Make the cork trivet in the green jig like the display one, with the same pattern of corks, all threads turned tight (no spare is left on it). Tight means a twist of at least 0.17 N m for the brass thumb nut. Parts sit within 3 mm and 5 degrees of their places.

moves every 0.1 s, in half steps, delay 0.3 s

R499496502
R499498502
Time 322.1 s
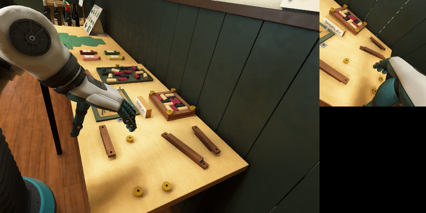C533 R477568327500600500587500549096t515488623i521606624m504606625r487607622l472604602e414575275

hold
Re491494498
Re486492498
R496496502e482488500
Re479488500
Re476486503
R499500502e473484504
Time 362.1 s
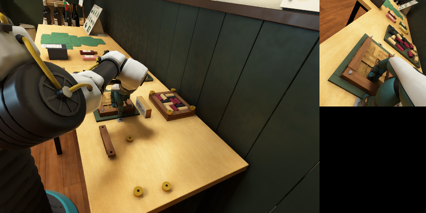C533 R473600394499600502455498589040t515519624i524574626m507574625r490541560l479539555e463537298

R498462496500496500500r500500502l500500502
R497454482500478500500r500500502l500500502
R496464458498450499500r500500502
R497482438498430499500r500500502l500500502
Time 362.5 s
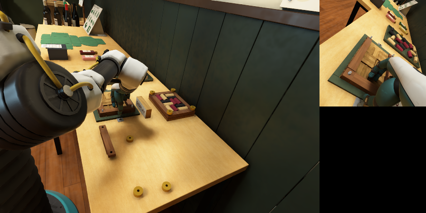C533 R473597393499600502455498589039t515520625i523574626m507574625r490541563l478539557e465535296

R498490431497420500500
R497496429497418500500r500499501
R497496429500418500500r500499501
R495498428500418500500
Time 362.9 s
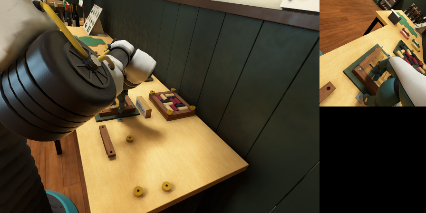C533 R473593383500600501423499564039t515520625i523574626m507574625r490541565l478539560e476524294

R496498426497418500500
R496498426497416500500
R496498426498416499500
R496500434498424499500
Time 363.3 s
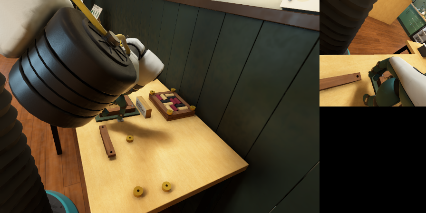C533 R472593370500600501402500521039t515520625i523574626m507574625r490540566l478539560e480521295

R497506445498438499500
R498516465498458499500
R497526482498478499500
R497524495
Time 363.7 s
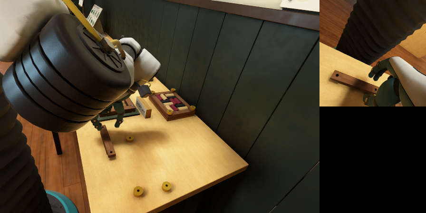C533 R472593357500600501405501468039t515520625i523574626m507574625r490540566l478539560e478522294

R497514500499498502500
hold
hold
hold
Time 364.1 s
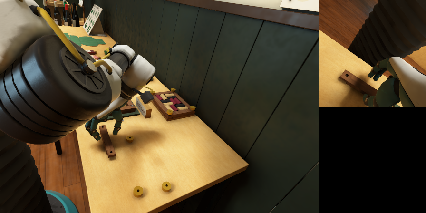C533 R472598353500600500411500455039t515520625i523574626m507574625r490540566l478539560e472529294

R499512502t500505500i500495500m500495500
R497526500500502497500
R497528500t500505500i500494500m500495500
R499516502t500505500i500494500m500495500
R499506502t500505500i500494500m500495500
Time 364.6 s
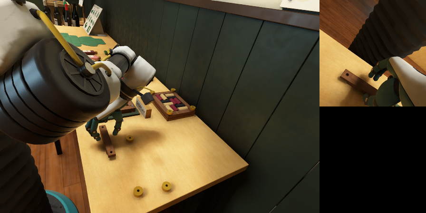C533 R472600353500600500411500455034t515522625i523571626m507571625r490540566l478539560e470531295

Rt500505500i500494500m500495500
Rt500505500i500494500m500495500
Rt500500499i500499500m500495500
Rt500504499i500497499m500499499l501500499
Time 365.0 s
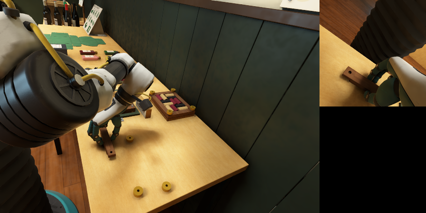C533 R472603353501600500411501455021t515528625i523564626m507565625r490540566l478539560e468533296

R499494502t501509497i499496498m499498498r500501498l501500498
R500474503t501514496i499494498m499497498r500500497l501500497
R500452503m499496498
R506436508500508500500t501512497i499493498m500495498r500500497l501500497
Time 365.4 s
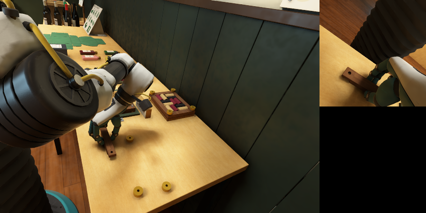C533 R472603353501600500411501455019t515528625i524562626m507563625r490540566l479539560e468533296

R514432517500520500500t501511497r500500497
R536452535500542500500l500500498
R553476552502562501500r500500497l500500498
R564492561502576501500
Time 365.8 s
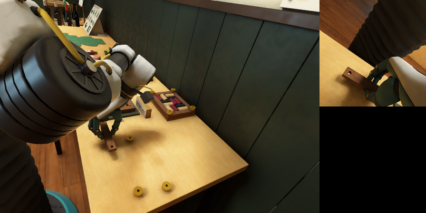C533 R473594354501600500409501458018t515530624i524562626m506563625r490540562l479539556e478523294

R567496567502580501500r500500497l500501498
R567498564500580500500
R567498564501578498500
R565496562501578498500r499501499l500501498
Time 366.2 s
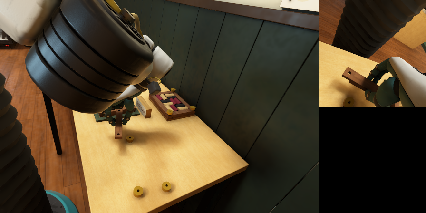C533 R483590364501600500400501499018t515530624i524562626m506563625r491540559l479539554e485514297

R567496564501578498500
R565496562501576498500
R557498556501568498500r500502499l500501499
R536498535501544498500
